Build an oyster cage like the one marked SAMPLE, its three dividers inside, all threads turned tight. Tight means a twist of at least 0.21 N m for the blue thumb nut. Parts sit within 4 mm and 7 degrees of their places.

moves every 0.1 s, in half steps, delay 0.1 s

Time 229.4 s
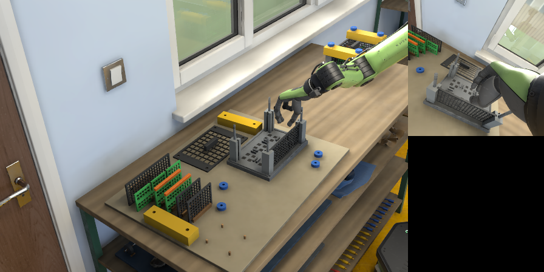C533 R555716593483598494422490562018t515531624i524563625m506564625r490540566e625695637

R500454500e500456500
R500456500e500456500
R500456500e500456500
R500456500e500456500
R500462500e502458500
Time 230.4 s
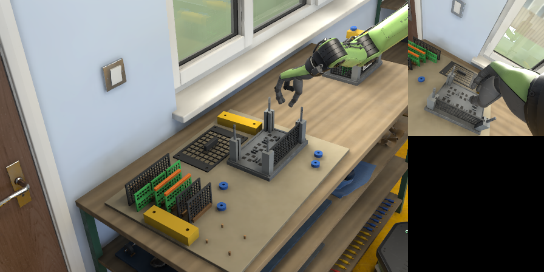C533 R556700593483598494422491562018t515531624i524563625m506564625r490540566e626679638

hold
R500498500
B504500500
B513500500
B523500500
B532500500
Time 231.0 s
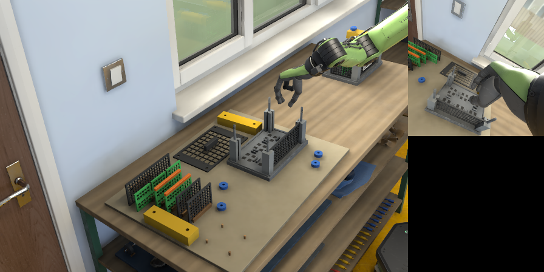C533 R554699592483598494422491562018t515531624i524563625m506564625r490540566e623679634

B539500499
B547500499
B555500499
B561500499
B565500499
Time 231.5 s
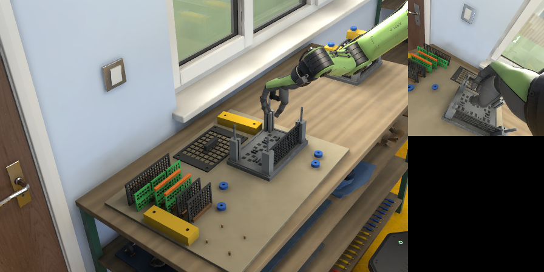C533 R539699573483598494422491562018t515531624i524563625m506564625r490540566e607679614

B569500499
B571500499
B573500499
B572500499
B572500499
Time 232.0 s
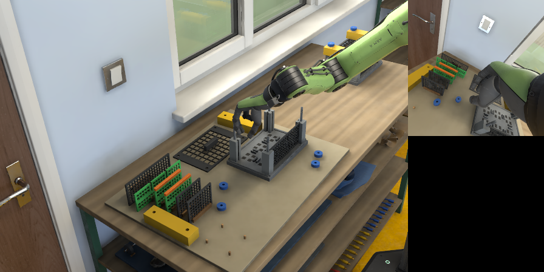C533 R515700545483598494422491562018t515531624i524563625m506564625r490540566e583679586

B569500499
B565500499
B560500499
B555500499
B548500499
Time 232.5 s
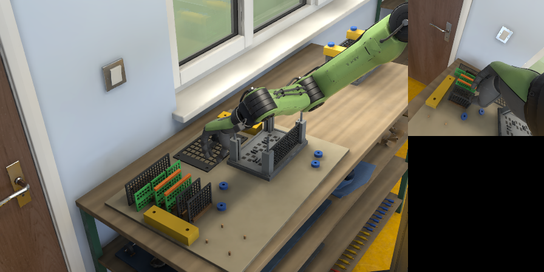C533 R493700519483598494422491562018t515531624i524563625m506564625r490540566e562679561

B539500500
B531500500
B522500500
B513500500
hold
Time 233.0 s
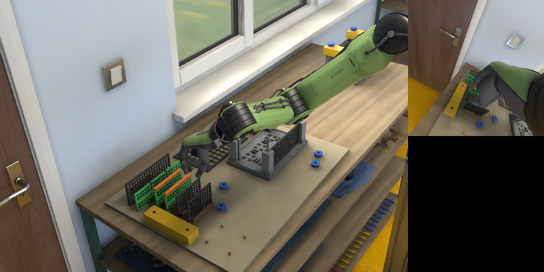C533 R482700506483598494422491562018t515531624i524563625m506564625r490540566e553679549

hold
hold
hold
hold
R495512513507500496500t500498500i500502500m500501500
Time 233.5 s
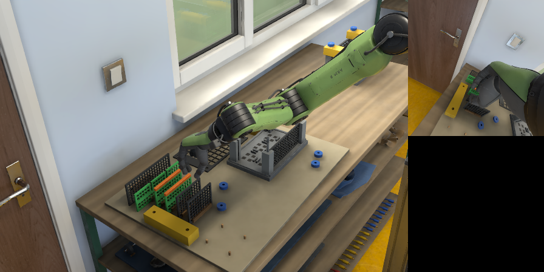C533 R482700506483598494422491562018t515531624i524563625m506564625r490540566e553679549

R491524531512500493500
R484536550517500488500m500501500
R479546563523500483500
R477550570523500481500
R479550571523500481500
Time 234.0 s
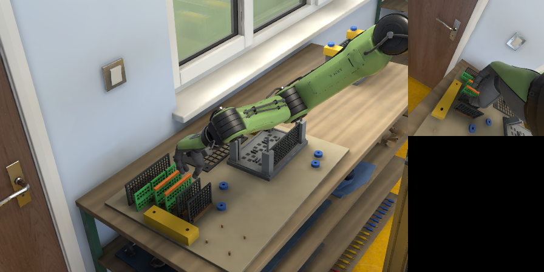C533 R479708517494599508421490561021t514529624i524565625m507565625r490541566e552677551

R482544568521500482500
R487538563516500483500
R490530549513500489500
R493520535508498492500
R497510520505498495500
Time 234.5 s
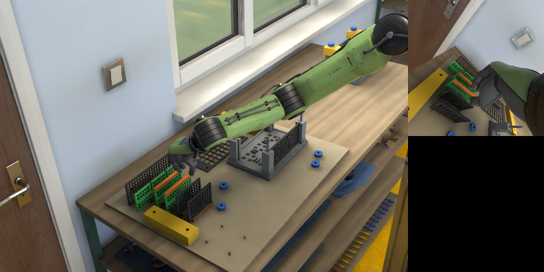C533 R475719533508597523420492559021t514529624i524565625m507565625r490541566e551676553

R500502508502500499500
hold
hold
hold
hold
R500504498
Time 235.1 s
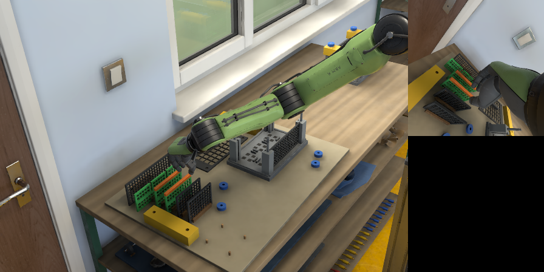C533 R475719535509596525420492559021t514529624i524565625m507565625r490541566e551676553

R500516498e500516500
R500532498e500534500
R500548500e500546500
R498556500e502548500
R500554500e502548500
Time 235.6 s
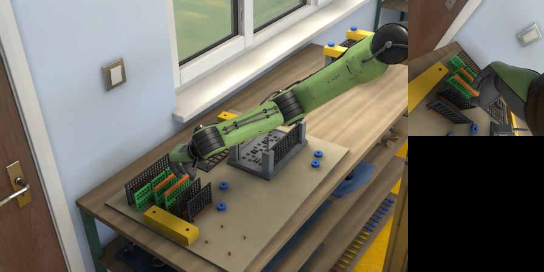C533 R475729535509596525420493559021t514529624i524565625m507565625r490541566e551684553

R500548498e502546500
R500546498e500546500
R500540498e500544500
R500528498e498536501
hold
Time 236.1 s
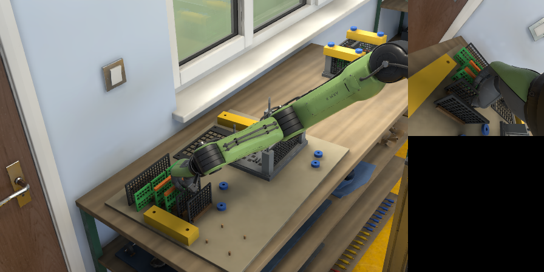C533 R475740535509596525420493559021t514529624i524565625m507565625r490541566e551696553

R500500500
hold
hold
hold
Rt501505500i500495500m500495500
hold
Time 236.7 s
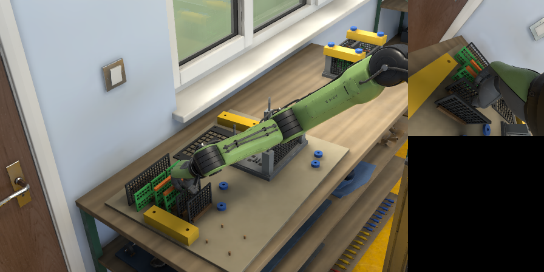C533 R475740535509596525420492559019t515530624i524564625m507564625r490541566e551697553

Rt500505500i500495500m500495500
Rt500504500i500495500m500495500
Rt500504500i500495500m500495500
Rt500504500i500495500m500495500
Rt500505500i500495500m500495500
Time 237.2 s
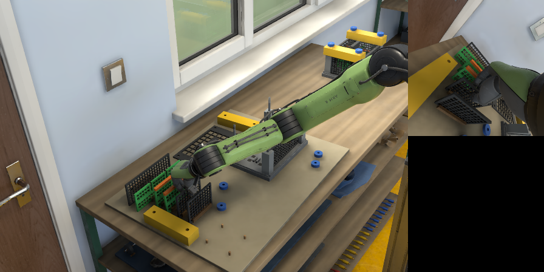C533 R475740535509596525420492559004t515537625i524556626m507555625r490541566e551697553

Rt500501500i500495500m500497500
Rt500505498i499498499m499498498
Rt501511496i499497498m499496497r500500497
Rt502516494i498495497m499495497
Rt502514495m500494497r500500497
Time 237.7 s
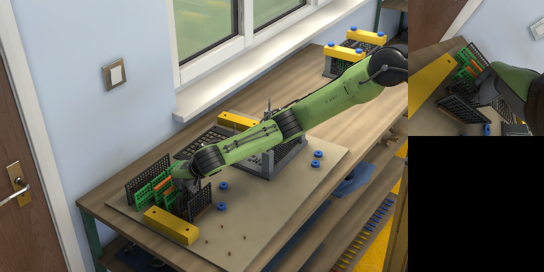C533 R475740535509596525420492559001t515538624i524554625m506554625r490541564e551697553

Ri498493497m500493497r500500497
hold
Rr500500497
hold
Ri499494498r500501497
R500498500
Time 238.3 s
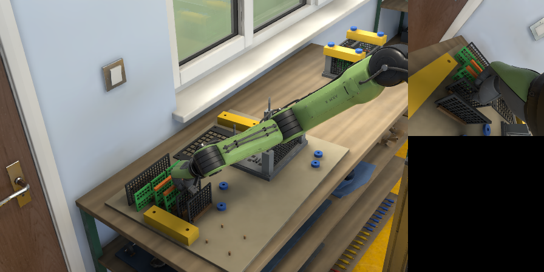C533 R475740535509596525420492559000t515538624i523554625m507554625r490541559e551697553

R500490500e500488500
R500474500r500501498e500474500
R500458500e500460500
R502446500e500454502
R502444500e500452502
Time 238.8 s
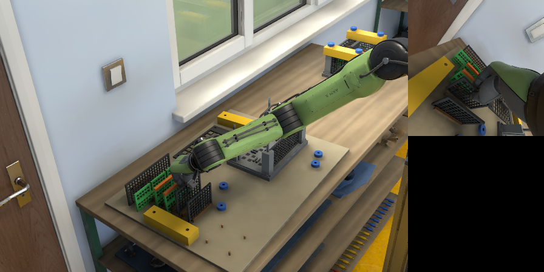C533 R475732535509596525420492559000t515538624i523554625m507554625r490542556e551689553

R502448500e500452502
R500452500e500454500
R500454500e500454500
R502452500e500454500
R502454500e500454500
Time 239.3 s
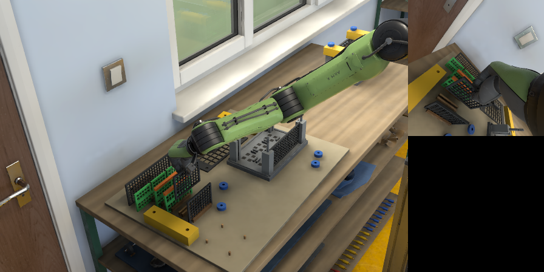C533 R475719535509596525420492559000t515538624i523554625m507554625r490542556e551677553

R500460500e502456500
R500474500e502466499
hold
hold
hold
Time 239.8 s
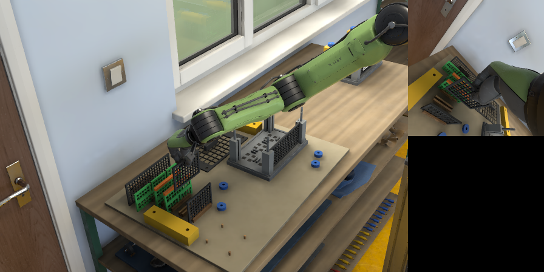C533 R475714535509596525420492559000t515538624i523554625m507554625r490542556e551670553

hold
hold
Rt500513496r500501500 B499500500
B493500500
B484500500
R503498503 B473500501
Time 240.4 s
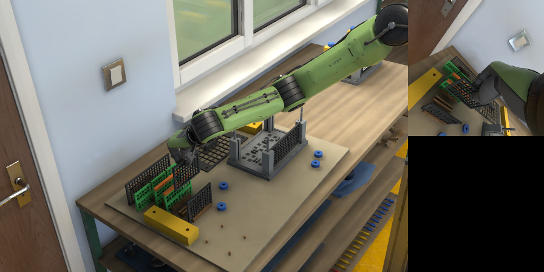C533 R476714536510596525420492559000t515538624i523554625m507554625r490543556e553670555

B462500501
B453500501
B446500501
B439500502
B434500502
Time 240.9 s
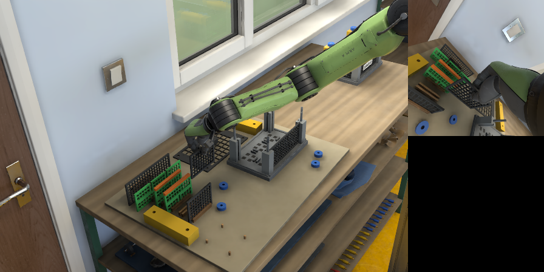C533 R490713553509596525420492559000t515539624i523554625m507554625r490543556e569670574

B431500502
B429500502
B429500502
B431500502
B435500502
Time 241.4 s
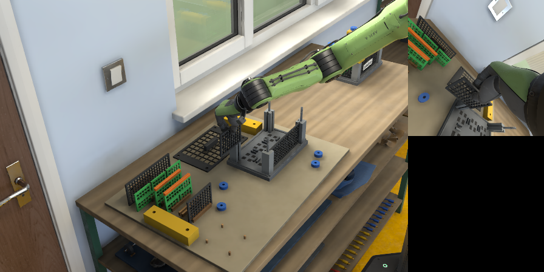C533 R514713581509596525419492558000t515539624i523554625m507554625r490543556e591670602

B440500501
B446500501
B455500501
B463500501
B473500501
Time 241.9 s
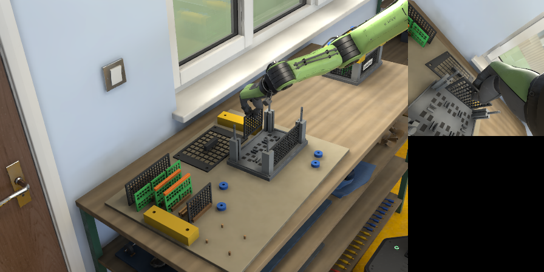C533 R532713602509596525419492558000t515539624i523554625m507554625r490543556e608670622

B484500500
hold
hold
hold
hold
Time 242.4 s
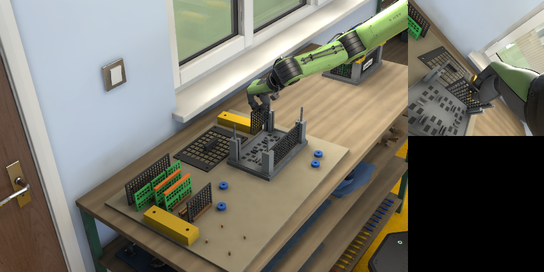C533 R535713606509596525419492558000t515539624i523554625m507554625r490543556e610670625

hold
hold
hold
hold
hold
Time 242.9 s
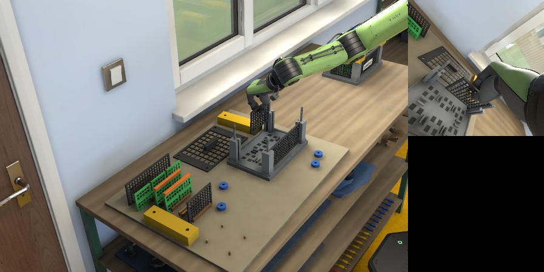C533 R535713606509596525419492558000t515539624i523554625m507554625r490543556e610670625

hold
R502504500501486504500
R502512500503472511500
R504516501504456515500
R506516501505446520500
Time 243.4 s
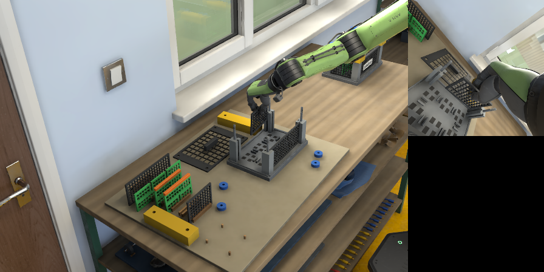C533 R534715606501596528412487547000t515539624i523554625m507554625r490543556e614671632

R508510500505440520500
R509506498504440517500
R507498496503438515500
R508490494503438513500
R505482489502438509500
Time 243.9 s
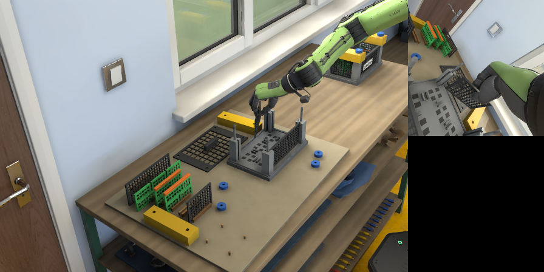C533 R535716606470592524405471494000t515539624i523554625m507554625r490543556e618657655

R500474484503438503500
R494466476505438497500
R486460464509440490500
R475452451512446486500
R468448437514452485500
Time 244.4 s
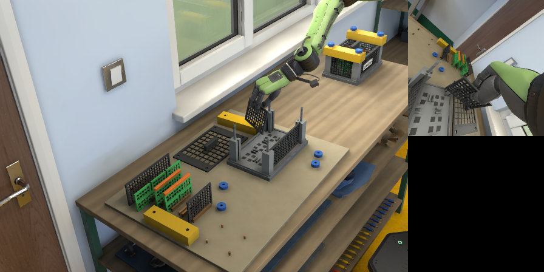C533 R533707600462592510422474443000t515539624i523554625m507554625r490543556e603621654

R466450428514460483500
R470456429514468485500
R482468440512476486500
R492482455507484487500
R500492475504492491500
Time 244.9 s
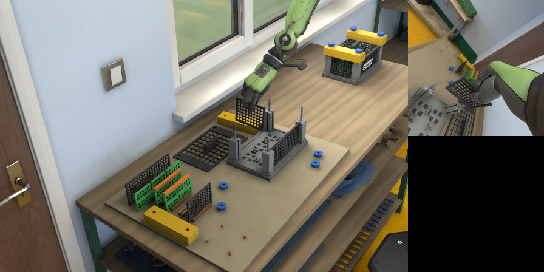C533 R527697583472595510441491420000t515539624i523554625m507554625r490543556e592600629

hold
hold
hold
hold
R500500500
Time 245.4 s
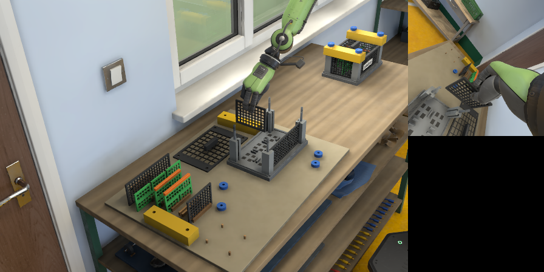C533 R527697581475596511442494419000t515539624i523554625m507554625r490543556e592599627

R500508500t501514495i499494498e500510500
R500524500e500526500
R500542500e499538496
R498552500e498546491
R499556498e498546491
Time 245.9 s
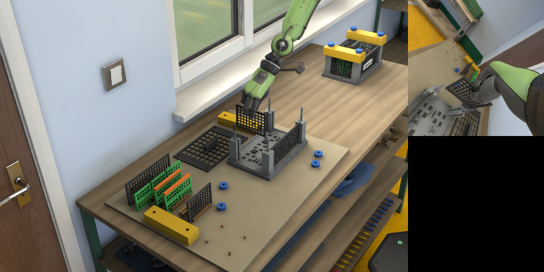C533 R527704581475596511442494419000t515539624i524554625m507554625r490543556e592606627

R499552498e499546494
R500542498e501546504
R500528500e502536509
hold
R500498500
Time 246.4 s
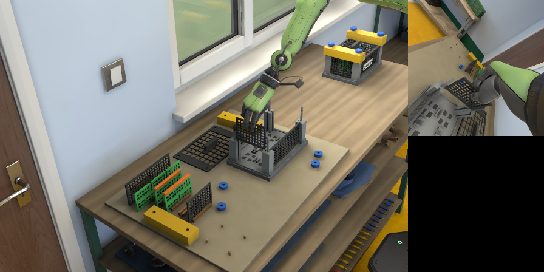C533 R526714581475596511442494419000t515539624i524554625m507554625r490543556e592616627

hold
hold
hold
hold
R502500500
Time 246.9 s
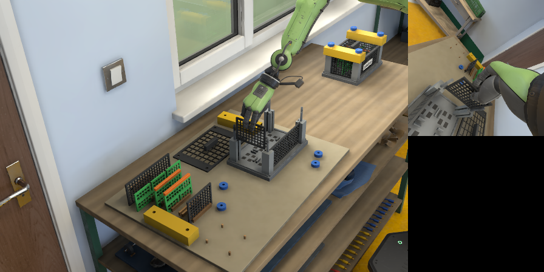C533 R527713581474596511442493419000t515539624i524554625m507554625r490543556e592616627

hold
R502500500
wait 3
R502502500
R502504499
R500506498
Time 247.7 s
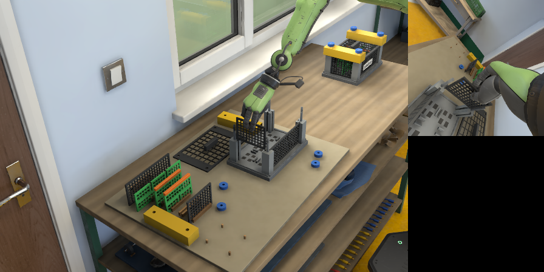C533 R527714581474596511442494419000t515539624i524554625m507554625r490543556e592616628

R500508500
R500508500e501510502
R500508500e501510502
R500508500e500510502
R500504500e500506500
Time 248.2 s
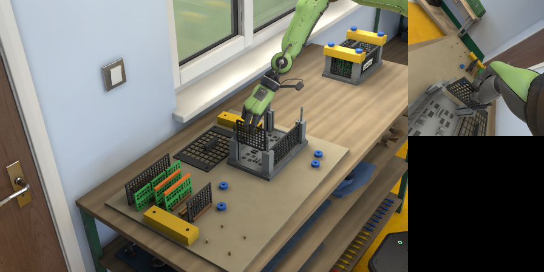C533 R527716581474596511442494419000t515539624i524554625m507554625r490543556e592619628

R500504498e500504500
hold
hold
hold
R502502500
R502512500e500514502
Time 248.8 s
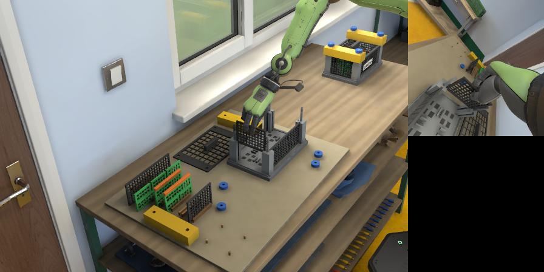C533 R527717581474596511442494419000t515539624i524554625m507554625r490543556e592619628

R500530500e500530500
R498546500e499544496
R498556500e498546491
R499556498e498546491
R500552498e499546496
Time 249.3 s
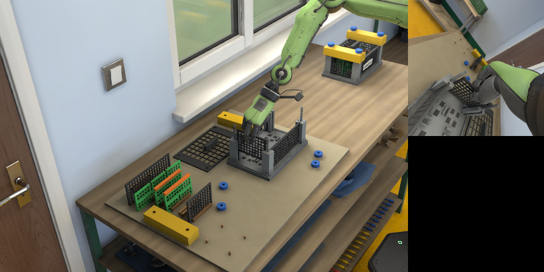C533 R527728581475596512441495419000t515539624i524554625m507554625r490543556e592630627

R500546500e500546502
R498534500e503544511
R498518500e502526509
hold
hold
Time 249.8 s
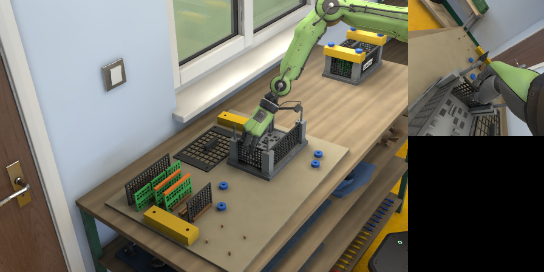C533 R527736581475596511442494419000t515539624i524554625m507554625r490543556e592638628

Rt502513495
hold
hold
hold
R500502500
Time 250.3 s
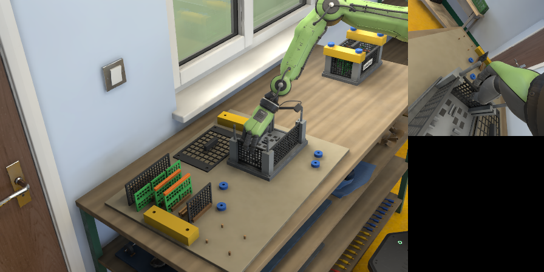C533 R527735581474596511442493419000t515539624i524554625m507554625r490543556e592638628

R502504499e500506502
R500506498e501508502
R500506500e501508502
R500504500e500504500
hold
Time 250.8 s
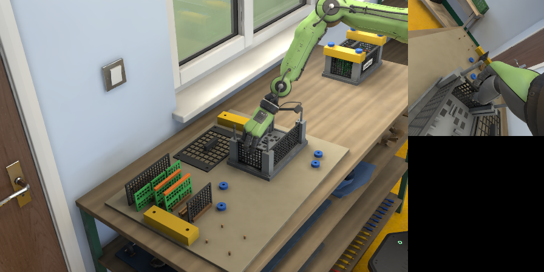C533 R527736581474596511442493419000t515539624i524554625m507554625r490543556e592639628

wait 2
Rt501508497i499496498m499496498
Rt500501500i500499500m500499500
Rt500499500i500501500m500501500
Rt500498500i500503500m500503500
Rt500497500i500504500m500504500
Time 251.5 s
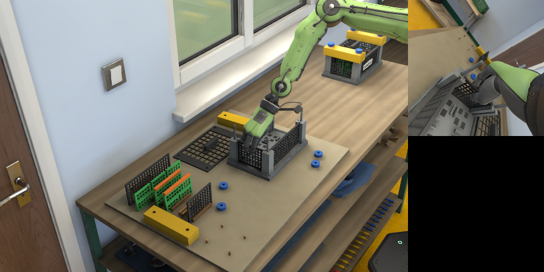C533 R527737581474596511442493419003t515537624i524555626m507555625r490543556e592639628

Rt500494500i500507500m500507500r500499501
Ri500507500m500507500r500499505
Rr500497507
Ri500502500r500498507
Rr500499505
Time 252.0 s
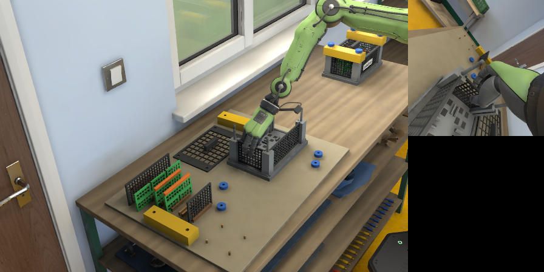C533 R527737581474596511442494419017t515531624i524563625m506563625r490541562e592639628

hold
hold
R500496500r500500501
R500488500e500490502
R500474500e500476502
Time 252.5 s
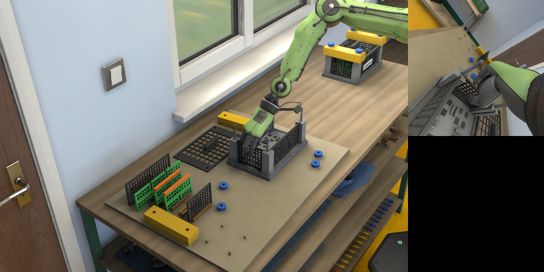C533 R527736581474596511442494419018t515531624i524563625m506563625r490540566e592638628

R502458500e501462504
R502446500e502454507
R502442500e502454509
R502444500e502454507
R502448500e501454504
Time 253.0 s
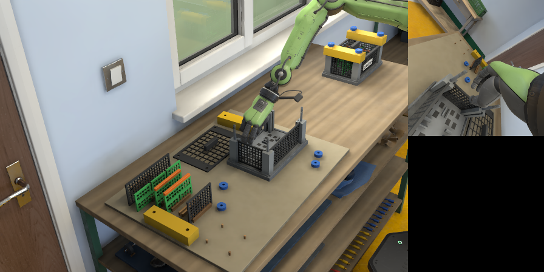C533 R526723581474596509443492419018t515530624i524563625m506563625r490540566e592627629

R504450501502502499500e500454502
R504448501e500454502
R504450501e500454500
R504452501e500454498
R502458500e498454493
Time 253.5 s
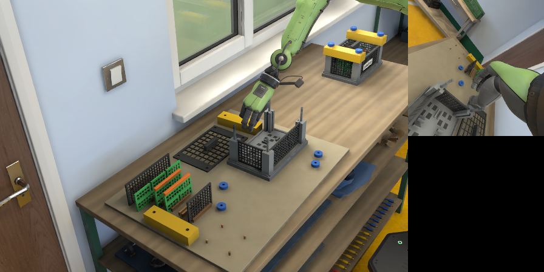C533 R527711581474596509442492419018t515530624i524563625m506563625r490540566e592614629

R502472500e498464491
hold
hold
R498500500
hold
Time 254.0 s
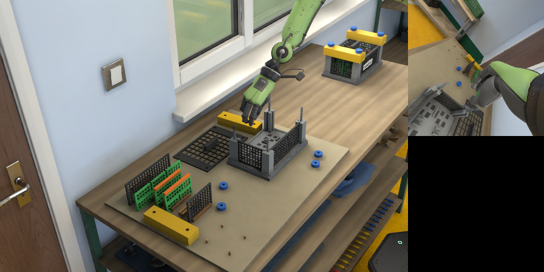C533 R527707581475596510442493419018t515530624i524563625m506563625r490540566e592610628

hold
hold
B505500500
B514500500
B524500500
B533500500
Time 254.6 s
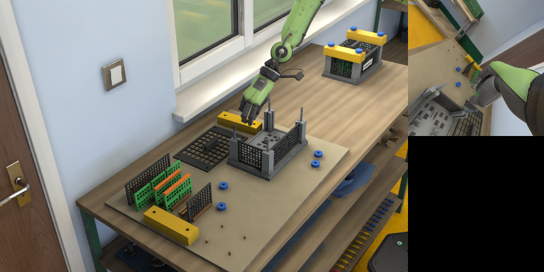C533 R525707579474596510442493419018t515530624i524563625m506563625r490540566e589610624

B541500499
B549500499
B555500499
B561500499
B566500499
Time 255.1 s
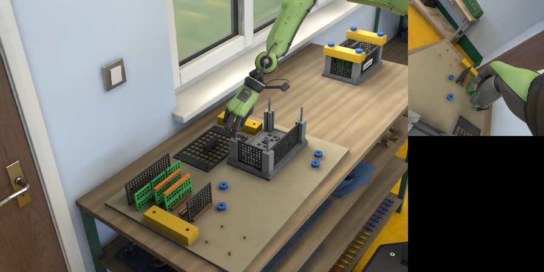C533 R510707560474596510442493419018t515530624i524563625m506563625r490540566e572610604

B570500500
B572500500
B573500500
B573500499
B571500499
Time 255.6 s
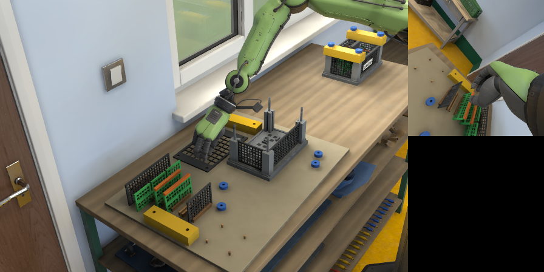C533 R486707531475596510442493419018t515530624i524563625m506563625r490540566e549610575

B567500499
B563500500
B558500500
B552500500
B545500500
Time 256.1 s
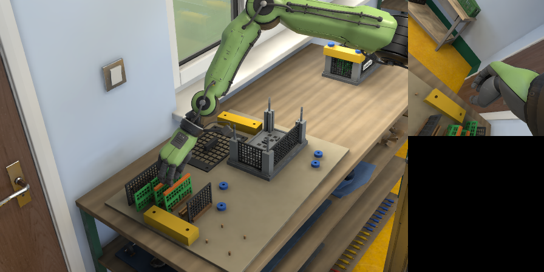C533 R465707505475596511441494419018t515530624i524563625m506563625r490540566e529610550

B537500500
B528500499
B519500499
B509500500
hold
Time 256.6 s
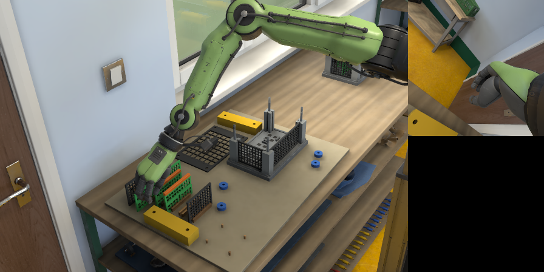C533 R455708493475596511441494419018t515530624i524563625m506563625r490540566e520610540

hold
R500500516497504503500t500498500i500501500m500501500
R495506530495510505500
R490510549492516508500m500501500
R487510563489520512500
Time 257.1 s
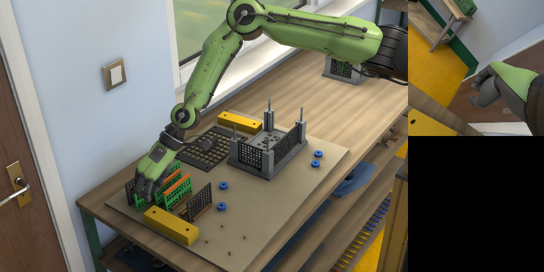C533 R454708498473596509438490422020t515529624i524564625m506564625r490540566e522613547

R489514569488524514500
R489516569488526516500
R488518567488528516500
R484520564490530514500
R482524564492532515500
